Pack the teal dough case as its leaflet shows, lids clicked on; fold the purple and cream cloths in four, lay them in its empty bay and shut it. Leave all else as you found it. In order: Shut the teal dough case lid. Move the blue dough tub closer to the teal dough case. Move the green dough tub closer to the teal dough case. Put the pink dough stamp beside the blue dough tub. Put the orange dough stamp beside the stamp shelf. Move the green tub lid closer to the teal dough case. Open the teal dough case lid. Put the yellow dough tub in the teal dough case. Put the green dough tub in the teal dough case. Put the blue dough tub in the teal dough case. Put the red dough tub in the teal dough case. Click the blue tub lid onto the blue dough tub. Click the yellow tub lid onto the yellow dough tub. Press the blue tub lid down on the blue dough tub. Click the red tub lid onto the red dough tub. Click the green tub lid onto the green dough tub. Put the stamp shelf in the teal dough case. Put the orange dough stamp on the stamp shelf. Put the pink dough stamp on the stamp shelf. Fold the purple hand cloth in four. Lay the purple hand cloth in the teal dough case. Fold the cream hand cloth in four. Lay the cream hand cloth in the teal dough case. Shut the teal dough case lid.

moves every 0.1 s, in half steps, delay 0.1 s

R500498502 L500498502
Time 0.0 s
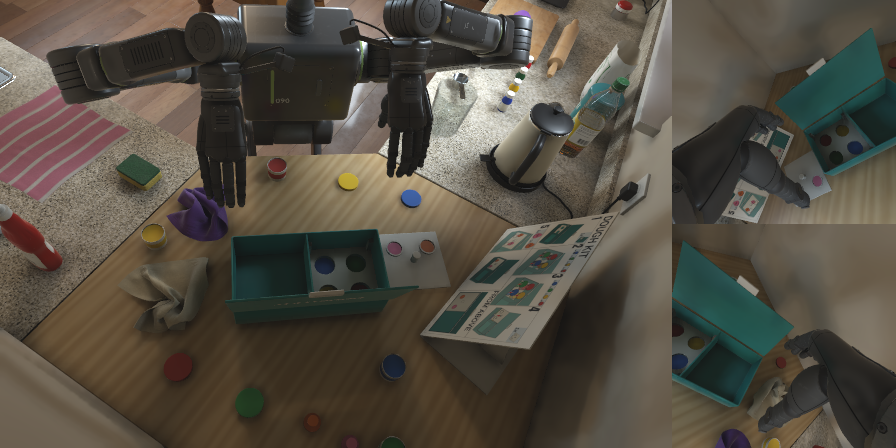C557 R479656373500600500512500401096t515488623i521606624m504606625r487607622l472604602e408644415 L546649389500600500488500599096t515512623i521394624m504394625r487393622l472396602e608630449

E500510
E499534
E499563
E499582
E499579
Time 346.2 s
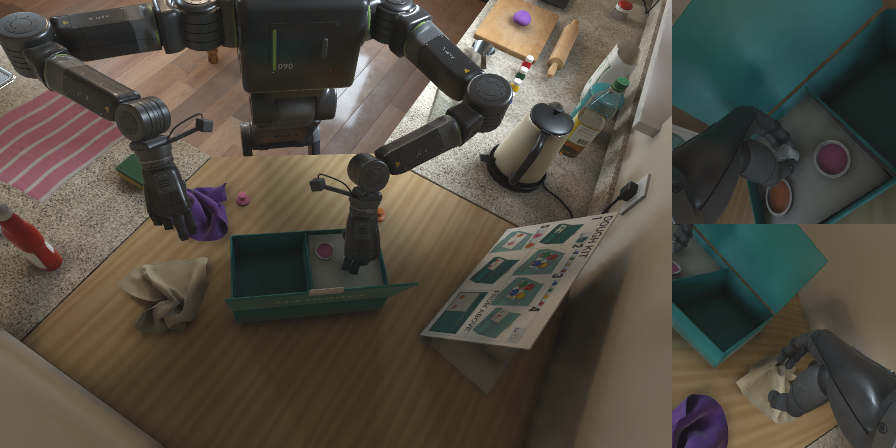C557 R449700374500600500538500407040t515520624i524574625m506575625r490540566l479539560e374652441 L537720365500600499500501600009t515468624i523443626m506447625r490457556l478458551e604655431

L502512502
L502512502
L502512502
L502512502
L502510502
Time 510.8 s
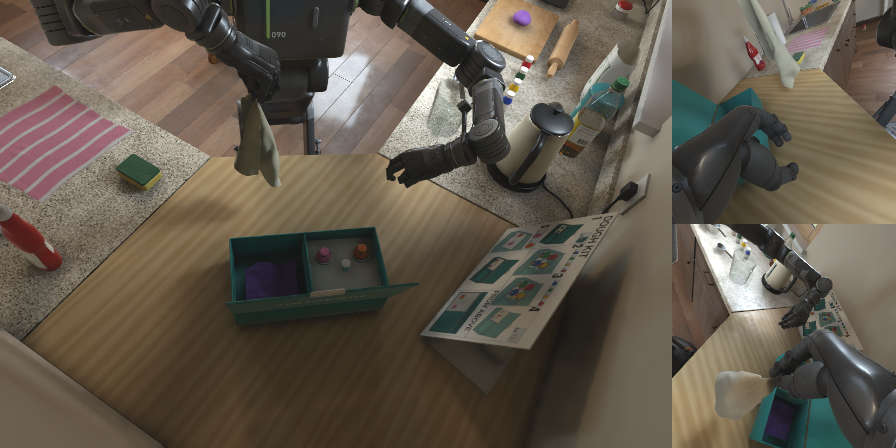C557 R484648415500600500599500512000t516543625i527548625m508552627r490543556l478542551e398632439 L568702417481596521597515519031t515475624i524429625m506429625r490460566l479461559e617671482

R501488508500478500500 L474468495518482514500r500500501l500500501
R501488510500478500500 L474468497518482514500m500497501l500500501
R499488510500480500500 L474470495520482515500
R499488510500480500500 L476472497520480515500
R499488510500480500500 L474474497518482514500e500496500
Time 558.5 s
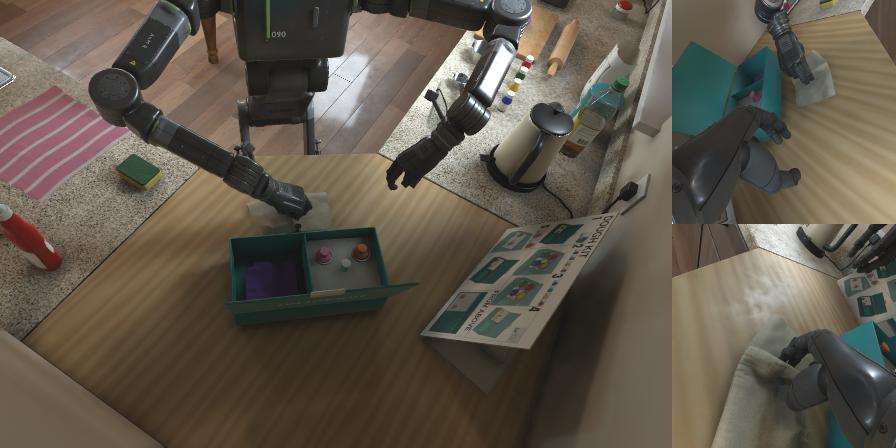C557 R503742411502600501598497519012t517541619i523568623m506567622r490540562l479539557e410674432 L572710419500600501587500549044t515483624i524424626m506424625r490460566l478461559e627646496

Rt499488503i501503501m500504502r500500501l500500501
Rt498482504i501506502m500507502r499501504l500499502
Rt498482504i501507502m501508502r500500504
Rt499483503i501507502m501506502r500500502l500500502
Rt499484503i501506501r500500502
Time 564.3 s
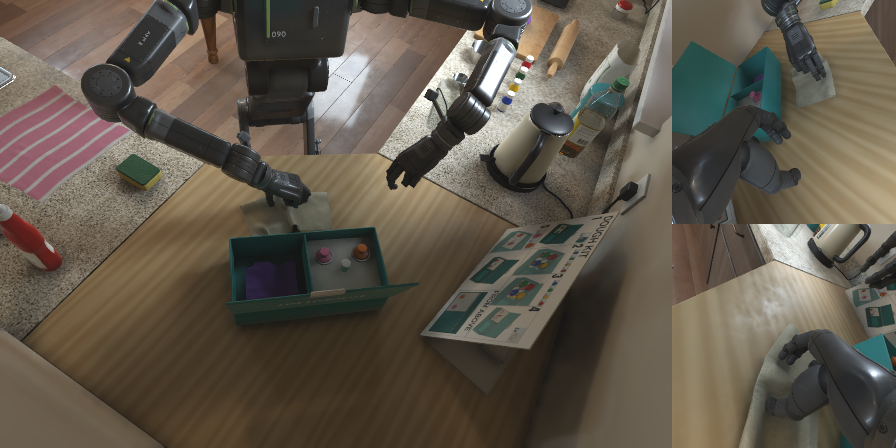C557 R500742419502600500597498525058t515510624i524583625m506583626r490540566l478539560e406673433 L572710419500600501587500549044t515483624i524424626m506424625r490460566l478461559e627646496

hold
R494508501t500504500i500498500m500498500
R492508501t500512499i500495500m500494499r500500498l501500498
R490508501t501522497i499490499m500490498r500500497l501500497
R492508501502500496500t502531494i499486498m499486497r500500497
R494508501i499487498m499488497r500500497l501500497
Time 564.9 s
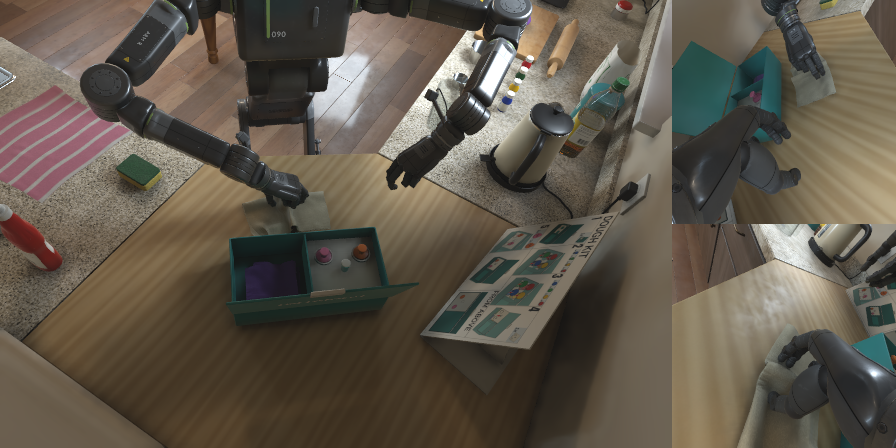C557 R499742419502600500597498525037t515523623i523576625m506575624r490540564l479539558e405673434 L572710419500600501587500549044t515483624i524424626m506424625r490460566l478461559e627647496

R492506501t501512497m500492499
R490504501t499497501i500498500m500499500r500500499l500500499
R488504501t498486504i501504501m500505502r500500502l500500502
R490504501500500500500t498480505i501507502m500508503l500500503
R490504501i501505502m501505503r500500502l500500503 L498498502
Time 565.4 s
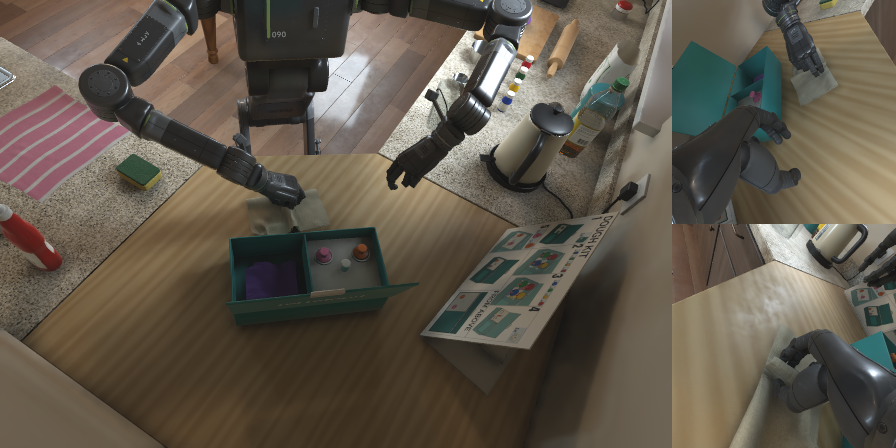C557 R498742418504600501597496525020t516534621i523569624m506569623r490540563l479539557e404674435 L572710419500600501587500549044t515483624i524424626m506424625r490460566l478461559e627647496

R490506501500500498500t499485503i501504501m501503501r500500502
R488506501t500486503m500501501l500500501
Rt500486502m500501500r500500502l500500501
Rt500486502i500499500
Rt500487501
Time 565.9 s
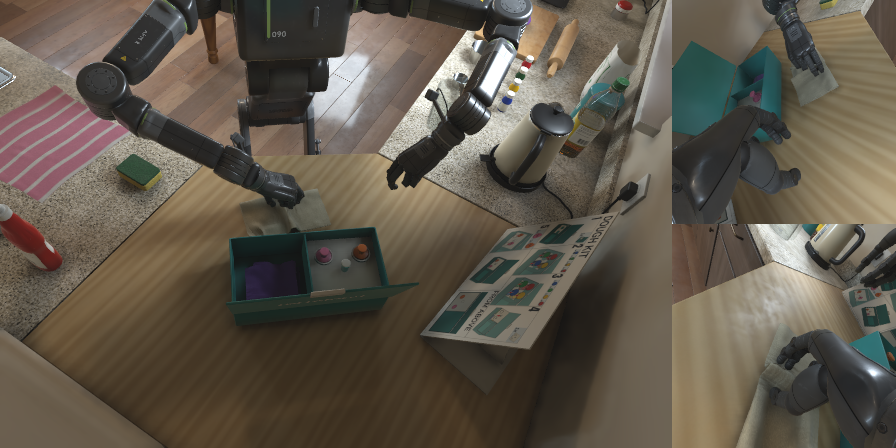C557 R497741418505600501597495524035t515523624i524574625m506573626r490540566l479539559e403674435 L572710419500600501587500549044t515483624i524424626m506424625r490460566l478461559e627647496

hold
Rm500499500
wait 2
R494508503
R494504503t501494501m500501500
R494498503
R494492501i500501500e500492498
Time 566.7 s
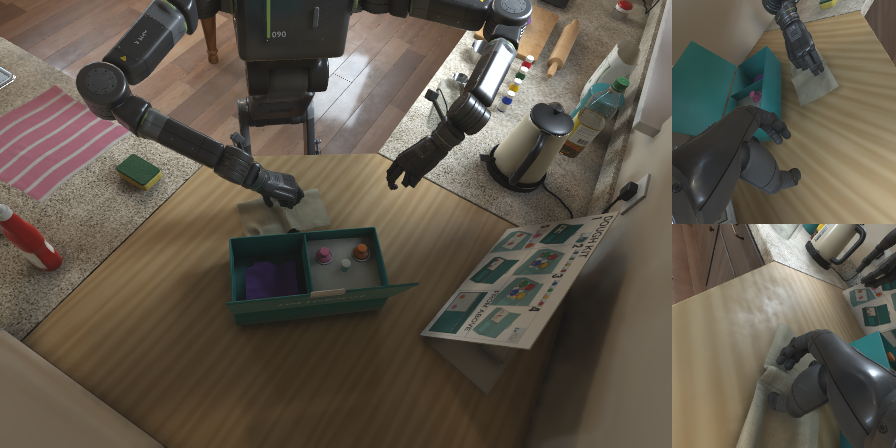C557 R497741418504600501597496525041t514517625i524573625m506573625r490540566l479539560e403674435 L572710419500600501587500549044t515483624i524424626m506424625r490460566l478461559e627647496

R496486502500500500500t501497500
R500480502500500500500t501500500
R500480504t500505500
R500482502t500505499i500501500m500501500
R500484498500498500500t499504499
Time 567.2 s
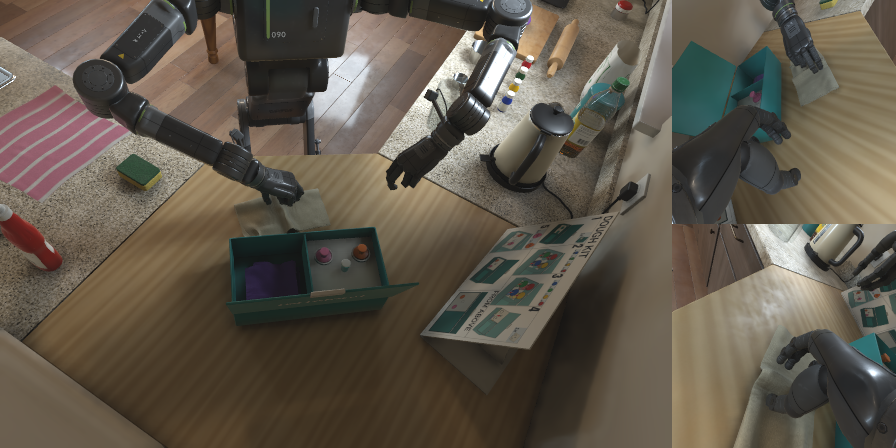C557 R497738418504600501597496525043t516516625i524574625m506574625r490540566l479539560e402671435 L572710419500600501587500549044t515483624i524424626m506424625r490460566l478461559e627646496

R503484494t499500499i500502500m500502500
R505486489500496502500m500502500
R508486487t500498500i500502500m500503500
R508488483500496500500m500502500
R508492485500496500500
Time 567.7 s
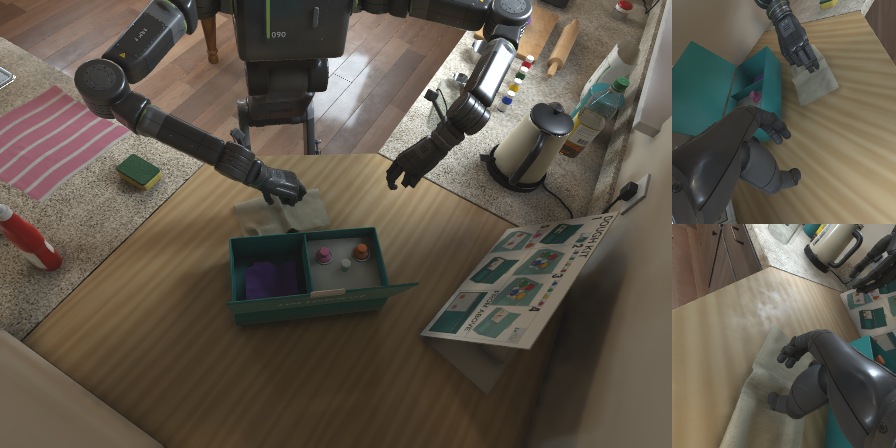C557 R498735416503600501596497527044t515517624i524576625m507577625r490540566l479539560e404670434 L572710419500600501587500549044t515483624i524424626m506424625r490460566l478461559e627646496

R506498485
R506502487500498500500
R503504488500498500500
R503506490
R501506492500498500500
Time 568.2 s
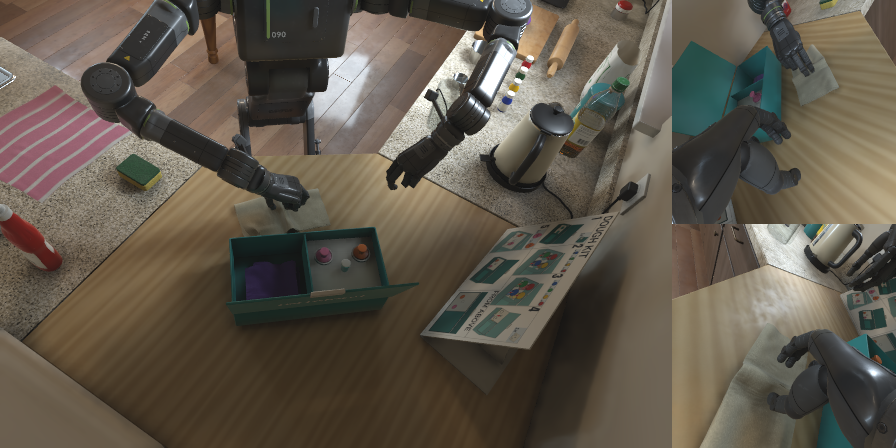C557 R500735412503600502596497529045t515517624i524577625m507577625r490540566l479539560e407671432 L572710419500600501587500549044t515483624i524424626m506424625r490460566l478461559e627646496

R501506494
R500502498
hold
hold
R498502502498500500500t500499500i500501500m500501500
R496504502t500498500i500502500
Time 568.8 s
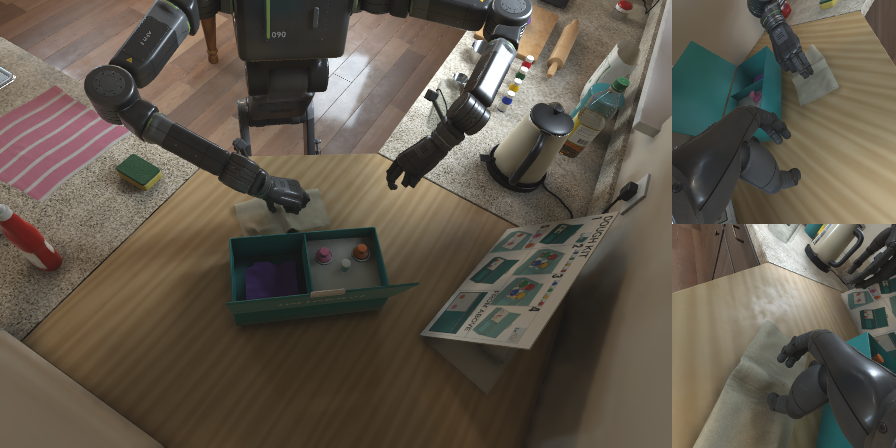C557 R500737411503600502595497530045t515517624i524577625m507577625r490540566l479539560e408672432 L572710419500600501587500549044t515483624i524424626m506424625r490460566l478461559e627646497

R494508503
R494506503i500502500m500501500
R496508503500498500500
R496506502t500499500m500501500
R496508502
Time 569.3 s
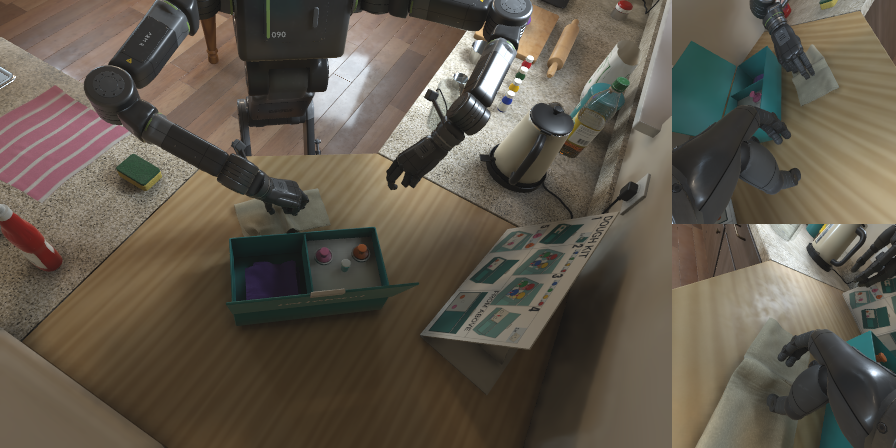C557 R499739411503600501595497530049t515515624i524579625m507579625r490540566l479539560e408673432 L572710419500600501587500549044t515483624i524424626m506424625r490460566l478461559e627646497

R496506502498500500500
hold
hold
R498498502
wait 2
R498502502
R498506502
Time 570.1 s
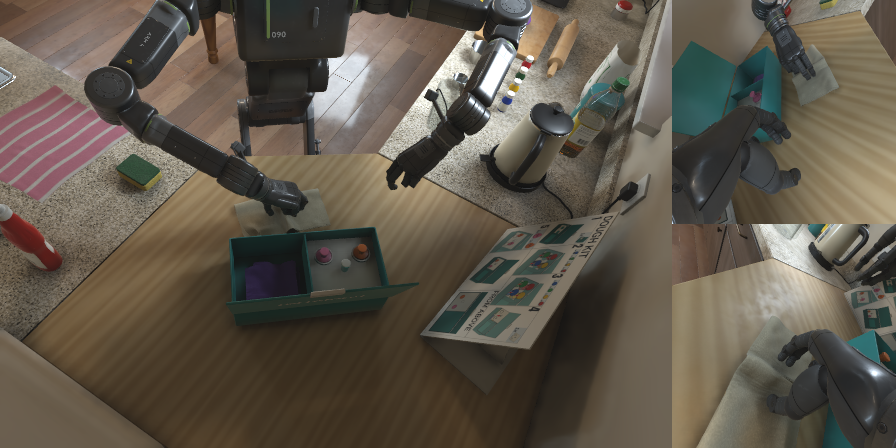C557 R499740411503600500595497530050t515514624i524579625m507579625r490540566l479539560e408674433 L572710419500600501587500549044t515483624i524424626m506424625r490460566l478461559e627646496

R498510502
R500508502
R500508502
R498508502
R498510502
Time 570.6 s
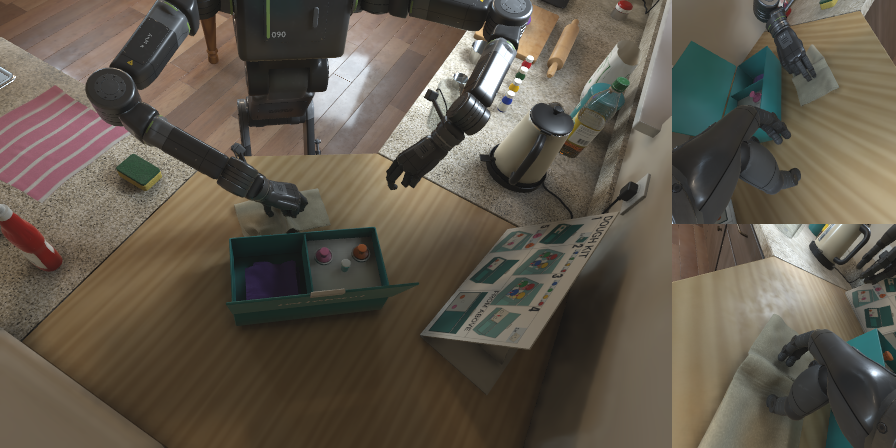C557 R499741411503600500595497530051t515514624i524579625m507579625r490540566l479539560e408675433 L572710419500600501587500549044t515483624i524424626m506424625r490460566l478461559e627646496

hold
hold
R494508501t500504501i500498500m500498500
R492508501t500511500i499495500m500494499r500501498l500500498e498502502
R490508501t501521497i499490499m499490498r500500497e494500503
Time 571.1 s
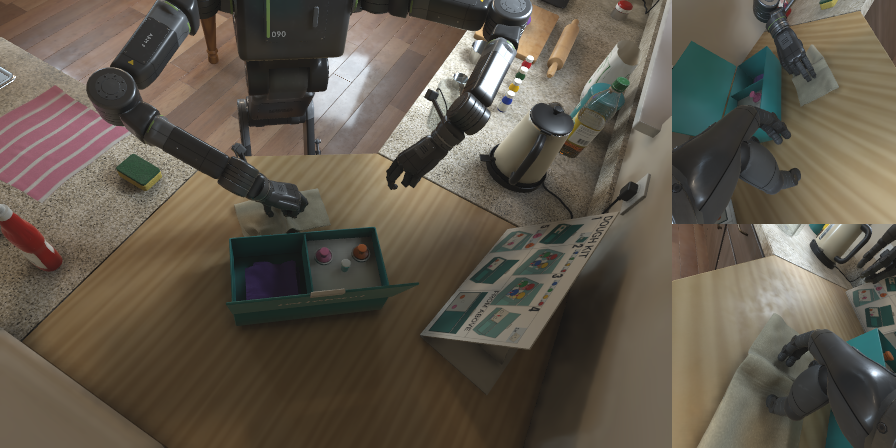C557 R499742411502600500595498530050t515514624i524579625m507579625r490540566l479539560e408675433 L572710419500600501587500549044t515483624i524424626m506424625r490460566l478461559e627647496

R492510501502500496500t502530492i499485497m499486496l501500497e496504503
R494508503t502525493i499487497m499488497r500500497
R492504503t501511497i500492499
R490502501500500498500t499497502i500499501m500500501r500500499
R490502501t498486505i501505502m501505503r500500502l500500502
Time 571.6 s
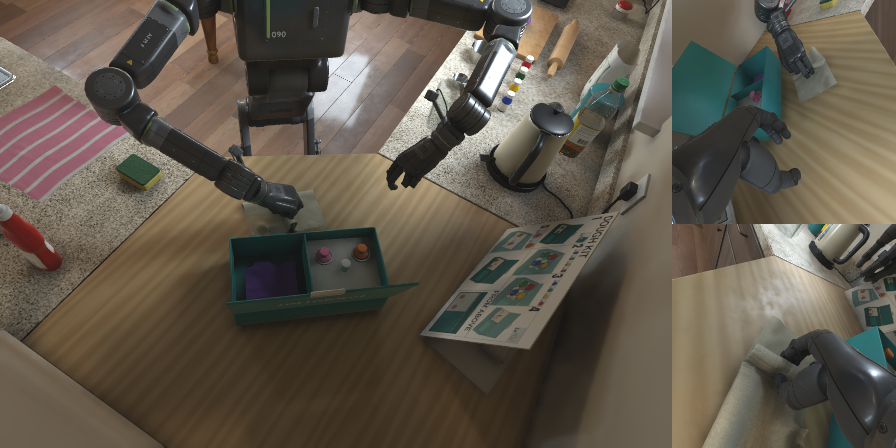C557 R498742411504600501595496530004t517543618i523563623m505562622r490540562l479539556e407674433 L572710419500600501587500549044t515483624i524424626m506424625r490460566l478461559e627646496

R490504501500500498500t498481505i501508502m501508503
R490504501t499486504i501506502m501505502
R490504501t499488503i501504501m500502501r500500502l500500502
R490506501t500488503i500502501
Rt500488502
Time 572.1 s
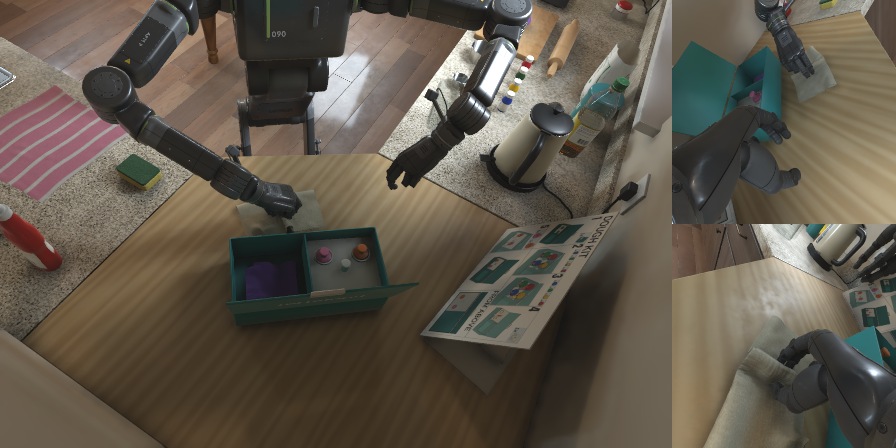C557 R497742410505600501595495530024t515531623i524569625m507569625r491540565l479539558e406675434 L572710419500600501587500549044t515483624i524424626m506424625r490460566l478461559e627646496

Rt500488502i500499500
Rt500488502
hold
Rt500489501
hold
R492510503502500498500t500499500i500498500m500499500
R490510501t501510499i499494499m500495499r499500499l500500499
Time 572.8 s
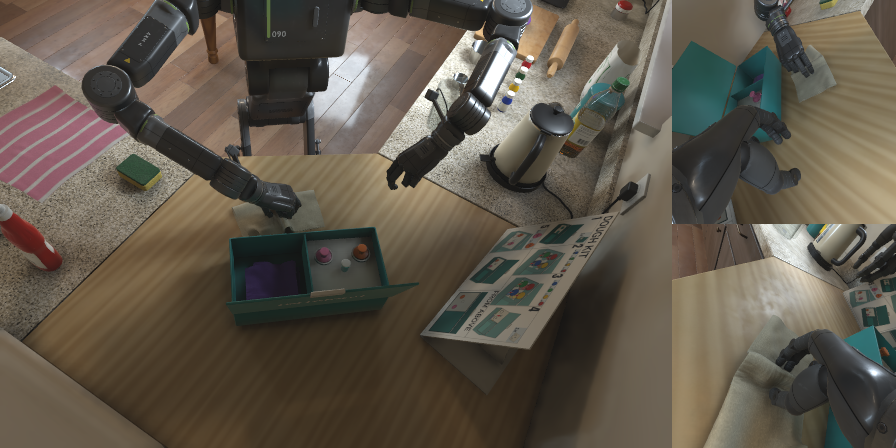C557 R496741410505600500595495530031t515523624i524569626m506569625r491540566l479539560e406674434 L572710419500600501587500549044t515483624i524424626m506424625r490460566l478461559e627646496

R488508501t500504500i500497500m500496500r499500500l501500500
R490508503t500499500m500499500l501500500
R494508503t501509498i500494499m500496499r500500499l500500499
R492506503t502519494i498488496m500490496r500500497l500500497
R492506503500500498500t503524491i498486495m499488495
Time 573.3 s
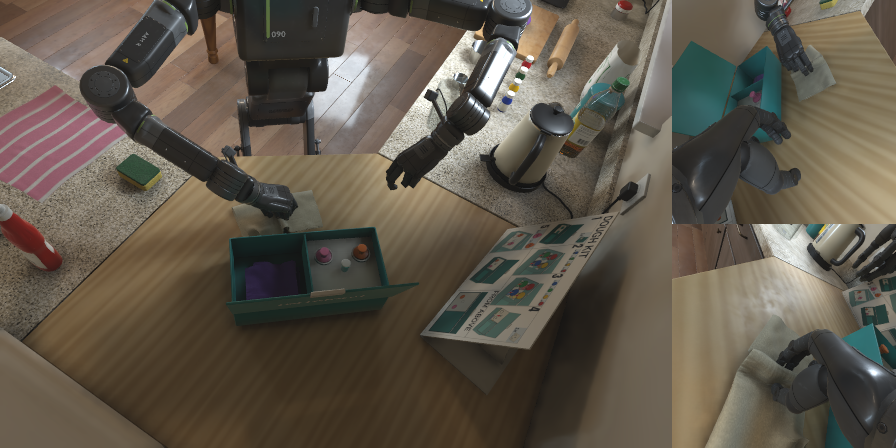C557 R495742409505600501595495530016t515532623i524562625m506564624r490540565l479539559e405675434 L572710419500600501587500549044t515483624i524424626m506424625r490460566l478461559e627646496

R492502501t502519493i499490496m499490496r500500497l501501497
R492500501500500498500i499492498r500500497
Rm500494498l501501498
Rt502513495i498490498m500493498r500501497l500500498
Rt501511497i499491498m500494499l500500498
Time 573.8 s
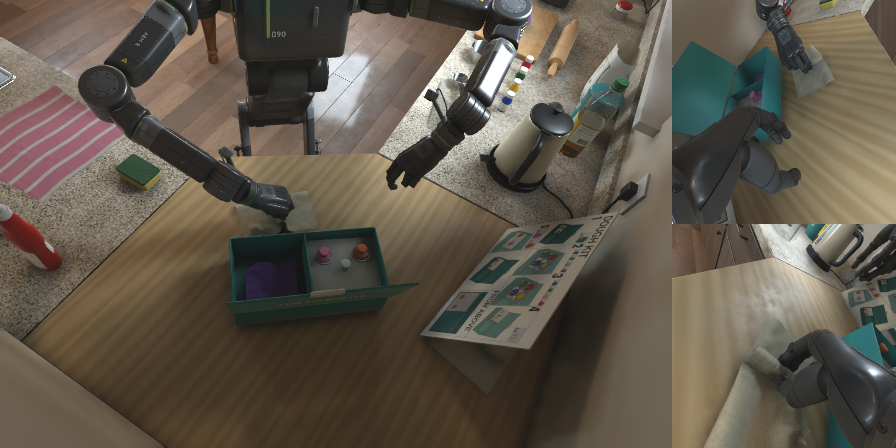C557 R493742409506600501595493530000t516543620i523557624m506557622r490540560l479540555e404675435 L572710419500600501587500549044t515483624i524424626m506424625r490460566l478461559e627646496

Rt502515494i499489496m500492497r500501497l500500498
Rt502517493i499488496m500491497l500501498
R496502502t502518492i498487495m499490496r500501498
Rl500501499
Rt502519491i497487495m499489495r500501499l500501499
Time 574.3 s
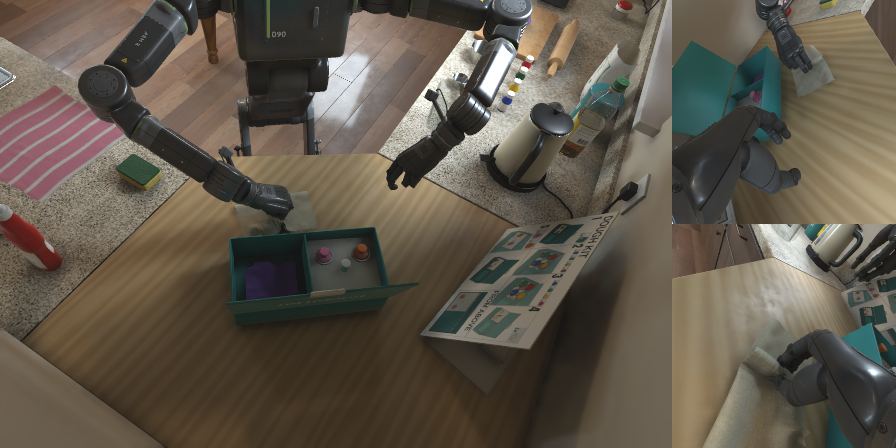C557 R493742409507600501595493530000t517542622i524556625m506555624r490541557l478541552e404675435 L572710419500600501587500549044t515483624i524424626m506424625r490460566l478461559e627646496

R496502503r500501499
Rt502520491
R496502502r499501499
Ri497486495
Rm500490495
hold
Rt502521490i498486494m500490495
hold
Rm499489495
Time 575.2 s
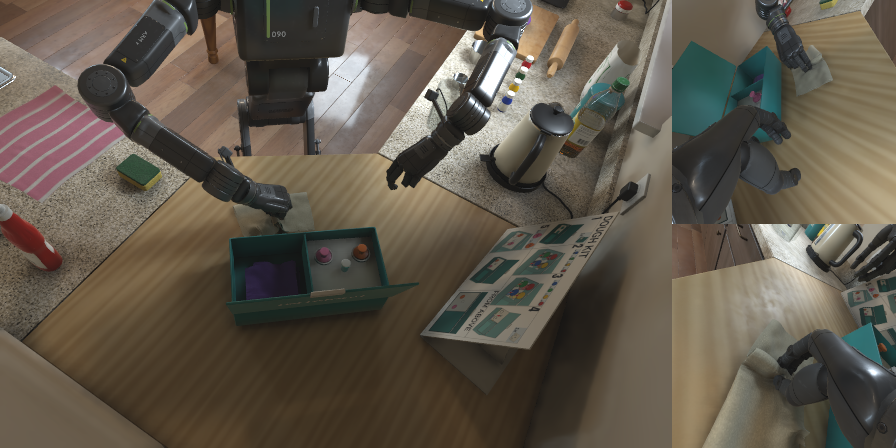C557 R493742409507600501595493530000t517541622i524555625m507554624r489543556l478542551e403675435 L572710419500600501587500549044t515483624i524424626m506424625r490460566l478461559e627646496

Rt501522490
R498502504i496486494
R498500504
R498496504
R498488504
R498482502i497485494
R500474502t501523490
R500472502500500502500
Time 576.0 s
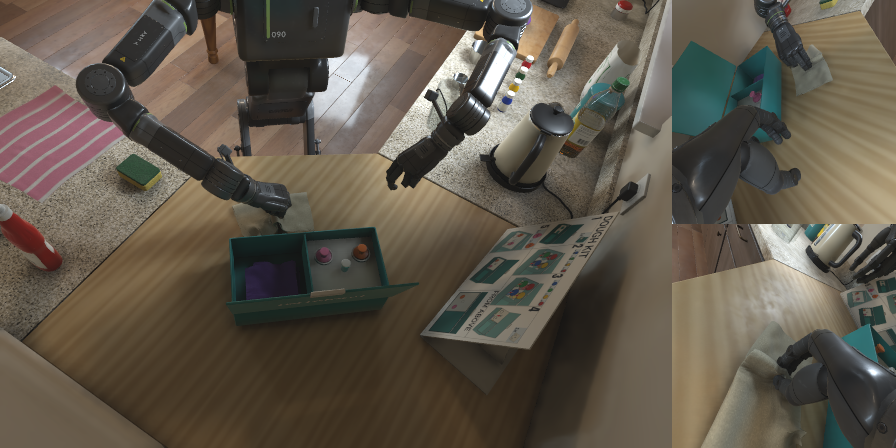C557 R493740409506600501595494530000t517541622i524555625m508553624r489543556l478542551e403674435 L572710419500600501587500549044t515483624i524424626m506424625r490460566l478461559e627646496

R500470502m498489494
R498470502i496485494m498488494
R500470500t501523489
R500470502
R500472502t501524489i497484493e498478496
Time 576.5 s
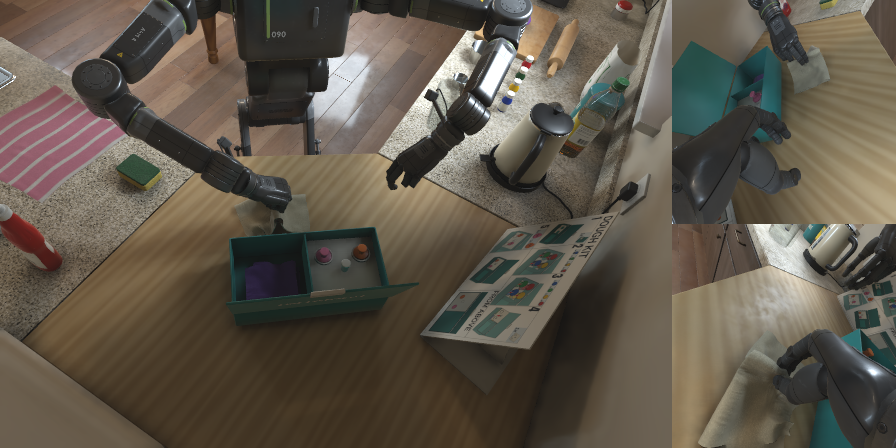C557 R493733409505600501595495530000t517542623i523555626m508553625r489543556l478542551e402671435 L572710419500600501587500549044t515483624i524424626m506424625r490460566l478461559e627646496

R498470502500502502500e498478496
R498470502
R498470502500502502500m496487494
R500470502
R500470502500502502500m498487493
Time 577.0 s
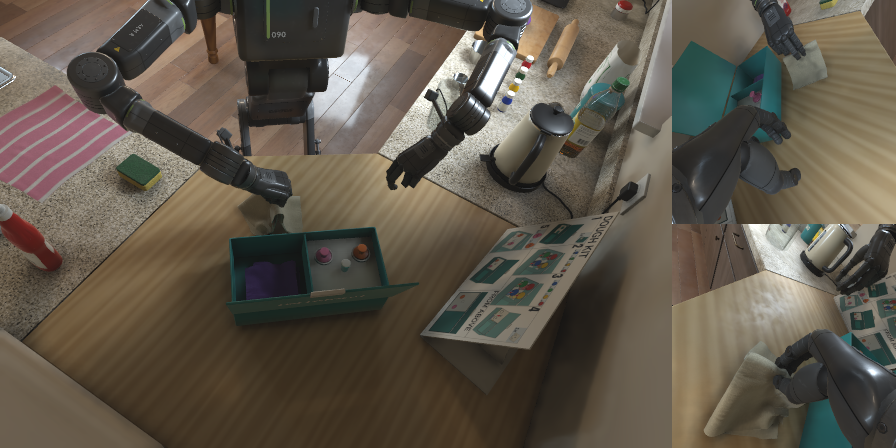C557 R493727409504600501596496529000t517542623i525553625m505552625r489543556l478542551e401667434 L572710419500600501587500549044t515483624i524424626m506424625r490460566l478461559e627647496

R500470502
R500470502500502502500
R500470502
R500472502500502502500
R498470502
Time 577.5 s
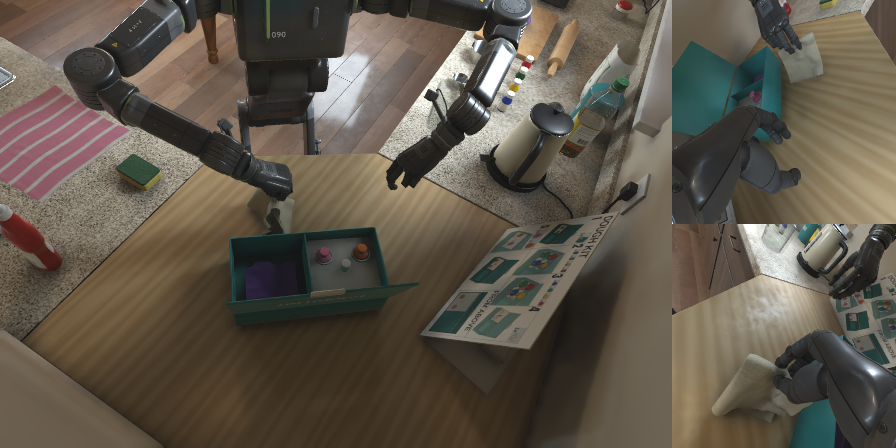C557 R493720409503600501596497528000t517542623i526553625m503550624r489543556l478542551e401664434 L572710419500600501587500549044t515483624i524424626m506424625r490460566l478461559e627646496

R498472502500502502500
R500470502
R500470502500504500500
R500470502
R498470502500502502500e500480498
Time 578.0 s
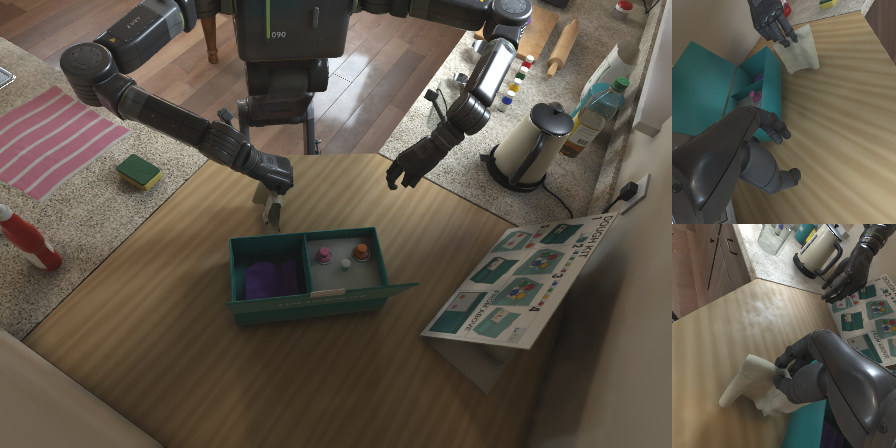C557 R493714409502600501597498526000t517542623i526553625m503550624r489543556l478542551e401661434 L572710419500600501587500549044t515483624i524424626m506424625r490460566l478461559e627646496

R498470502e500476498
R500470502498502502500e498480500
R500472502e502486498
R500472502500502502500
R500472502500502502500
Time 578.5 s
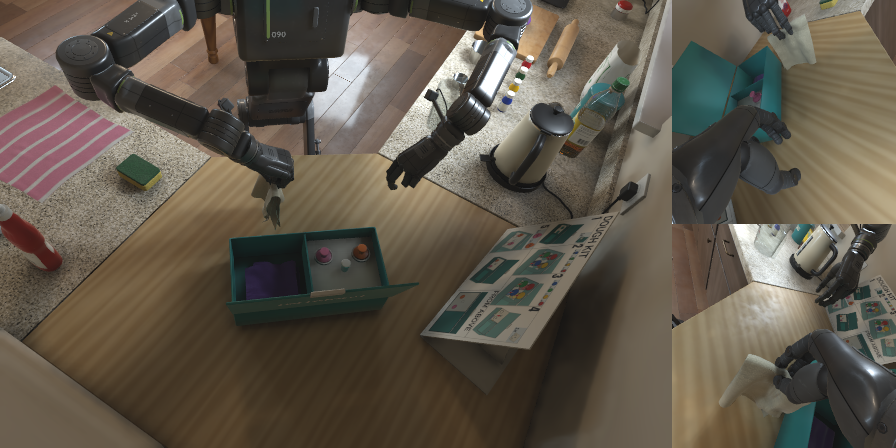C557 R493707409501600500597499525000t517542623i526553625m503550624r489543556l478542551e400657434 L572710419500600501587500549044t515483624i524424626m506424625r490460566l478461559e627646496

R500476502
R500482502
R498486502
R498492502500502500500
hold
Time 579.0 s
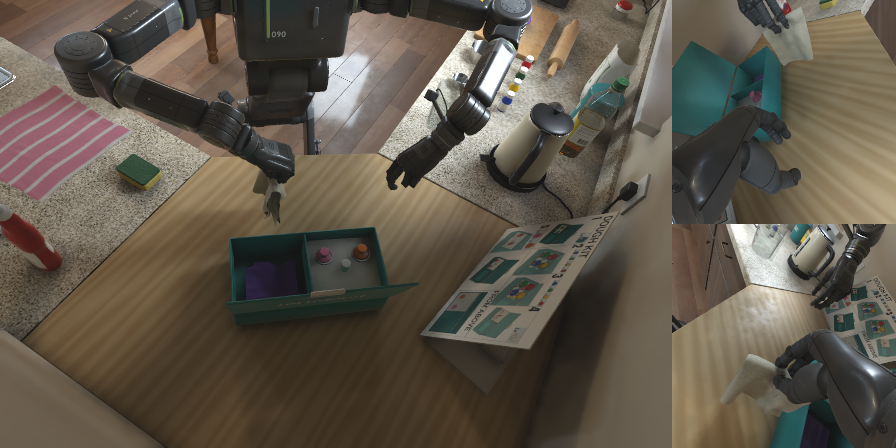C557 R493703409500600500597500524000t517542623i526553625m503550624r489543556l478542551e401655434 L572710419500600501587500549044t515483624i524424626m506424625r490460566l478461559e627646496

hold
hold
hold
hold
hold
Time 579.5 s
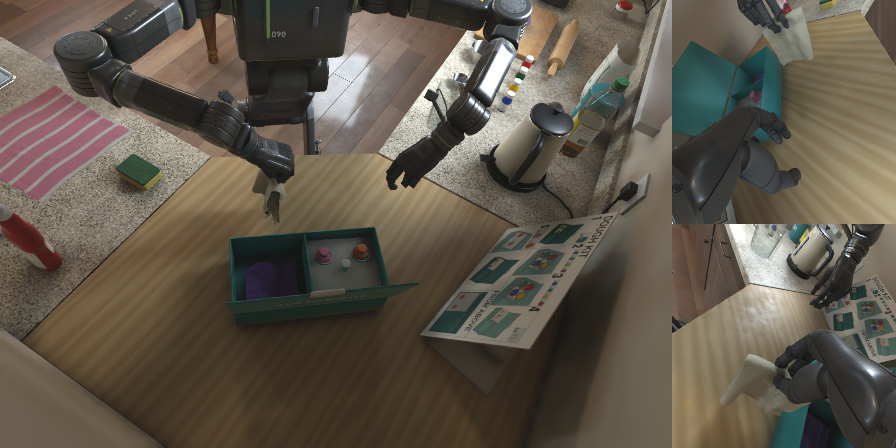C557 R493703409500600500597500523000t517542623i526553625m503550624r489543556l478542551e401655434 L572710419500600501587500549044t515483624i524424626m506424625r490460566l478461559e627646496

hold
hold
hold
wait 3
R500490502500502500500
R500480502500506500500
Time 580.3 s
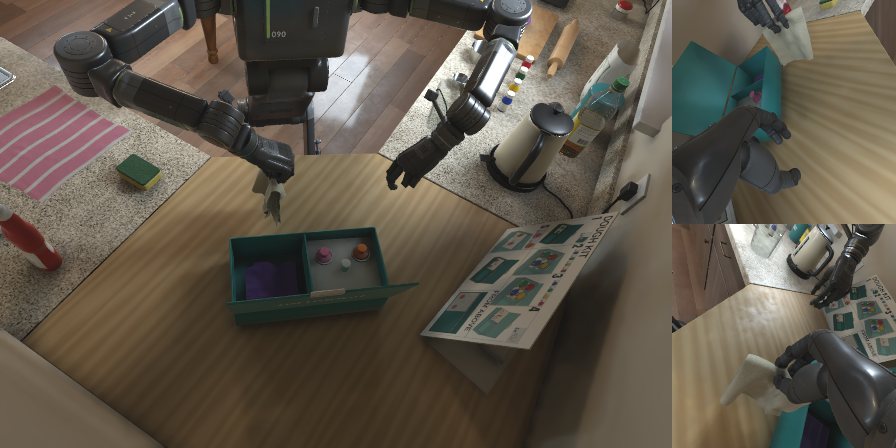C557 R493703409500600500597500523000t517542623i526553625m503550624r489543556l478542551e401655434 L572710419500600501587500549044t515483624i524424626m506424625r490460566l478461559e627646496

R498468500500512500500
R496460498500516500500
R497452496500520500500
R499448494498522500500
R499450492498524500500
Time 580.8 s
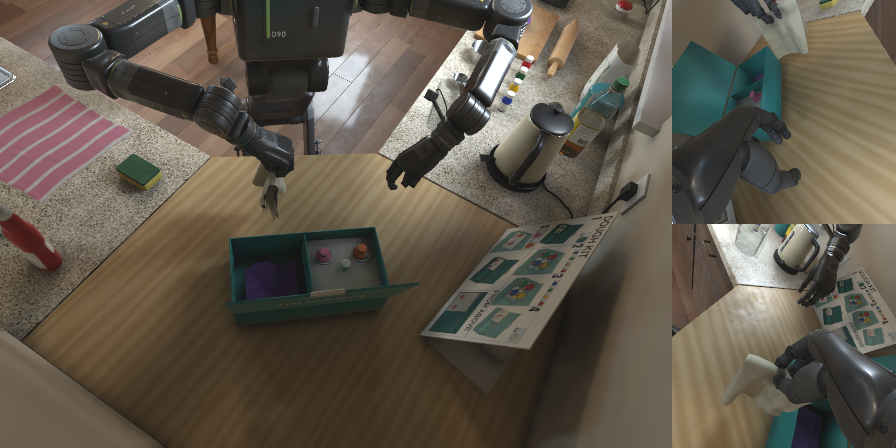C557 R493695408500600500599500511000t517542623i526553625m503550624r489543556l478542551e399652434 L572710419500600501587500549044t515483624i524424626m506424625r490460566l478461559e627646496

R499454488500524500500
R498462486500526500500e495472505
R498470486500526500500
R498476486500528500500
R498480484500530500500
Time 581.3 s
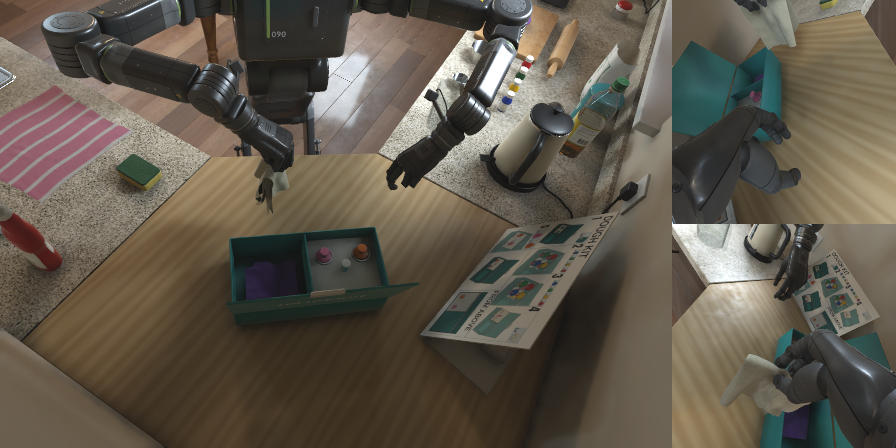C557 R493686405500600500600500491000t517542623i526553625m503550624r489543556l478542551e398645436 L572710419500600501587500549044t515483624i524424626m506424625r490460566l478461559e627646496

R498482480500532500500
R499484476498532500500
R499484472498530500500m502491495
R500486470500530500500
R500486468500532500500
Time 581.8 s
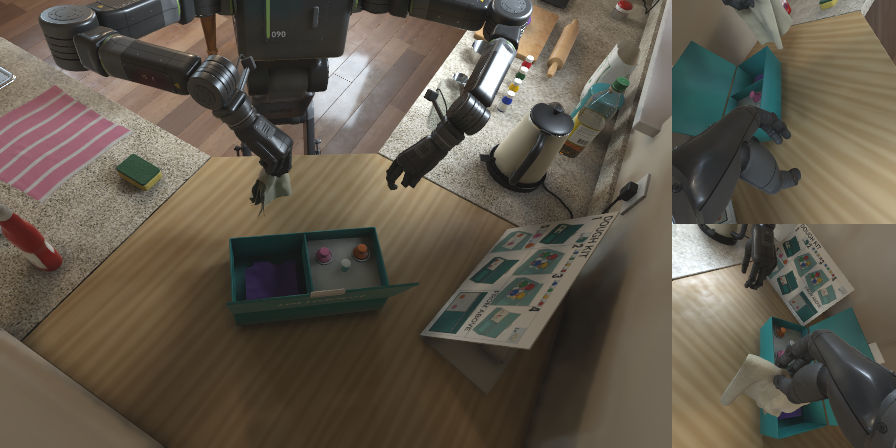C557 R493682399500600500594500466000t517542623i526553625m504550624r489543556l478542551e398642436 L572710419500600501587500549044t515483624i524424626m506424625r490460566l478461559e627646496

R500486466500532500500m501490494
R500488466498532500500e515480496
R500490466498530500500t501524489e515480496
R498492464498532500500i494485494
R500492464500532500500
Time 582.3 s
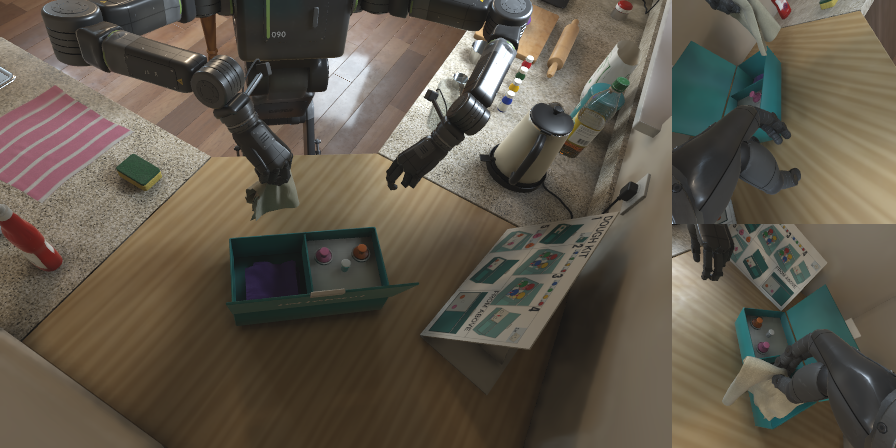C557 R493680391500600500582500443000t519542623i526554626m508551625r489543556l478542551e401638435 L572710419500600501587500549044t515483624i524424626m506424625r490460566l478461559e627646496

R500494464500532500500i494484493
R500494464500530500500t499525488i495482493
R500498464498530500500
R500498464498530500500m497488493
R501502462500532500500
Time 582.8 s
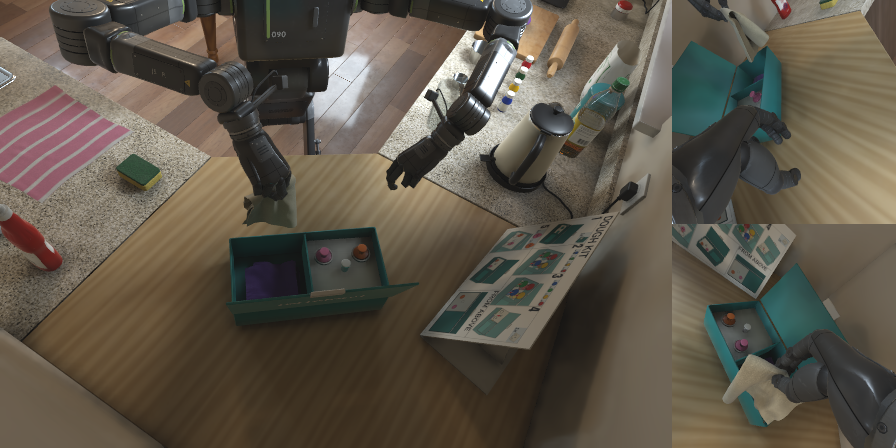C557 R494679381500600500565500424000t519542623i525555627m508551625r489543556l478542551e406636433 L572710419500600501587500549044t515483624i524424626m506424625r490460566l478461559e627646496

R501502458500532500500
R501504456500532500500e534490488
R501506456498532500500e536490488
R501508458498532500500 Le498494498
R501510460498532500500
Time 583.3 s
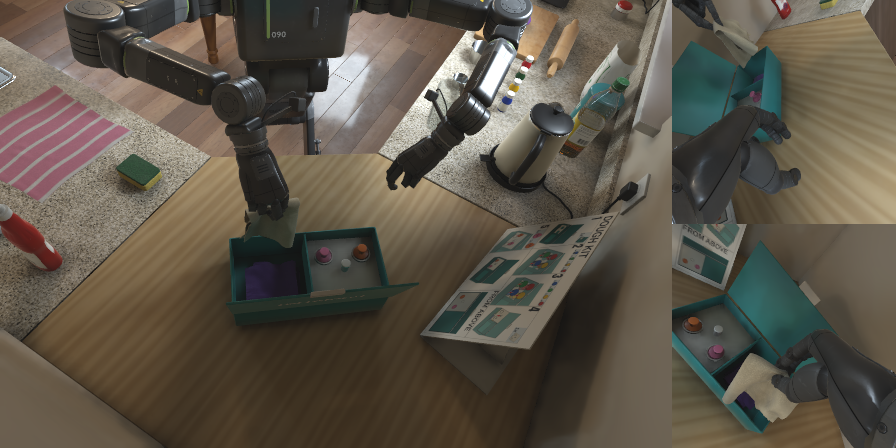C557 R494681371500600500543500410000t519542624i524555627m508551625r489543556l478542551e412634431 L572710419500600501587500549044t515483624i524424626m506424625r490460566l478461559e627646496

R500510466500530500500
R501512474500530500500
R498516482500526500500
R499520490500522500500
R497528494502514500500
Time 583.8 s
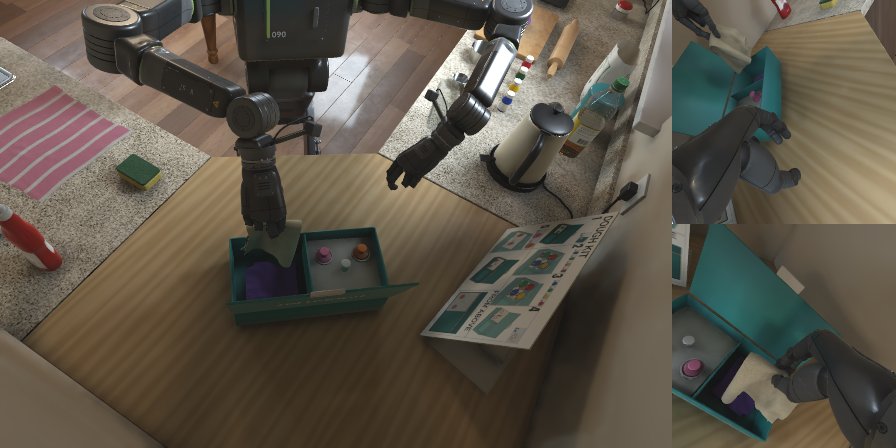C557 R495684364500600500521500402000t519542624i524555627m508551625r489543556l478542551e420634428 L572710419500600501587500549044t515483624i524424626m506424625r490460566l478461559e627646496

R498538498
R496548498502504500500
R496550498504504500500
R496550500508504501500e513518494
R498544502512502501500
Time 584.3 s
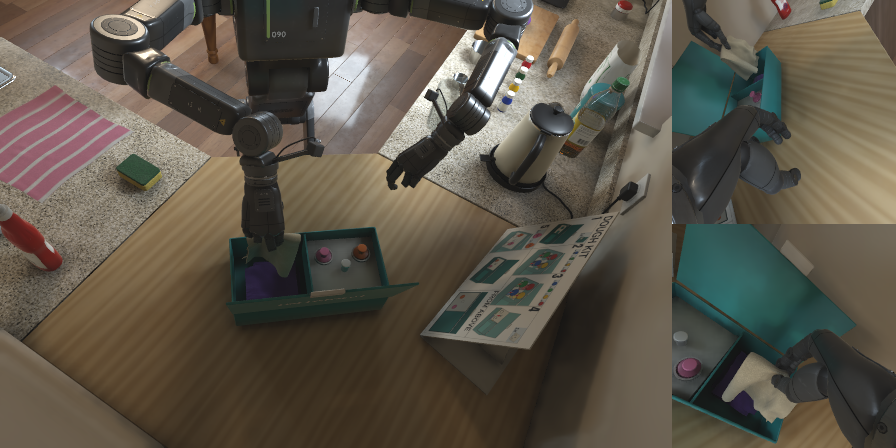C557 R495694362500600503515503401000t519542624i524555627m508551625r489543556l478542551e422638426 L572710419500600501587500549044t515483624i524424626m506424625r490460566l478461559e627646496

R499542510520500502500
R498538518526500505500
R495532522528500505500
R495528526526500503500
R495518522520500502500
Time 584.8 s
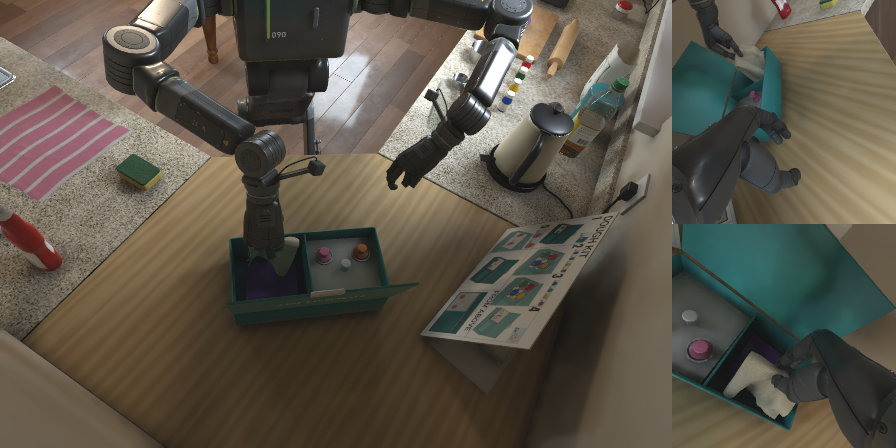C557 R494704366497598521514521403000t519542624i524555627m508551625r489543556l478542551e426642425 L572710419500600501587500549044t515483624i524424626m506424625r490460566l478461559e627646497

R496512518514500502500
R497506512
hold
hold
hold
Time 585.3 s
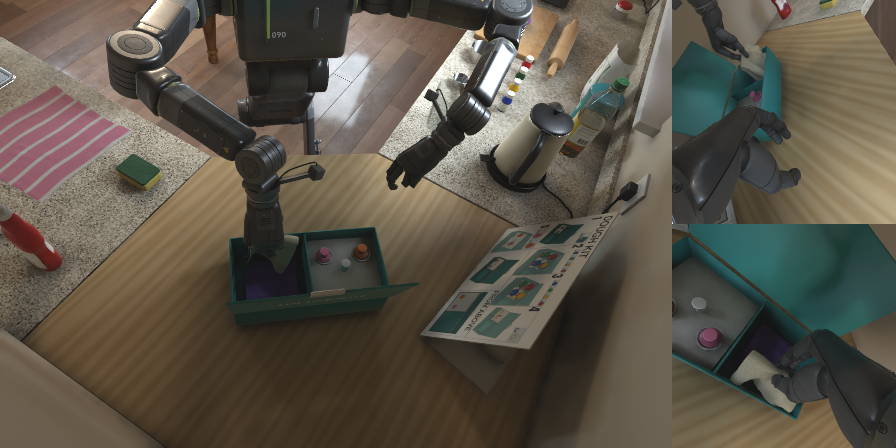C557 R494707369496596529514529405000t519542624i524555627m508551625r489543556l478542551e428644424 L572710419500600501587500549044t515483624i524424626m506424625r490460566l478461559e627646497

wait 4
R498500502502500500500
R498504500
R498512500504500500500
R498516498506500501500
R498520496508500501500
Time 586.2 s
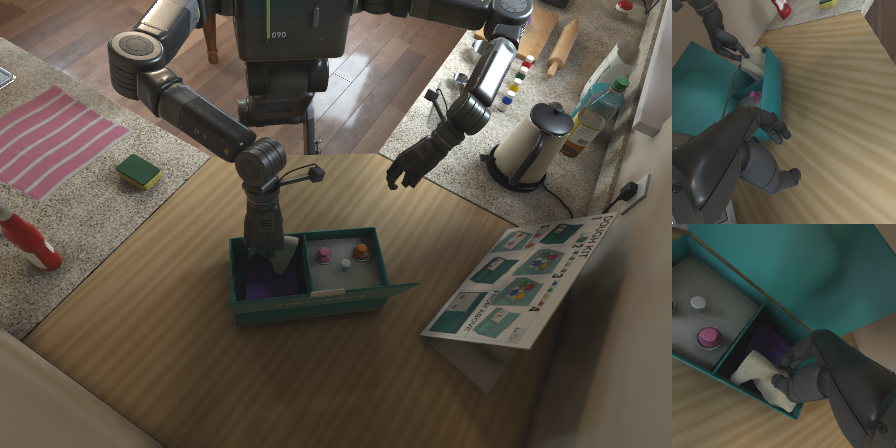C557 R494708369495595530514530406000t519542624i524555627m508551625r489543556l478542551e428645424 L572710419500600501587500549044t515483624i524424626m506424625r490460566l478461559e627646497

R499520494
R497520490504500500500
R500518486
R500518484
R500516484
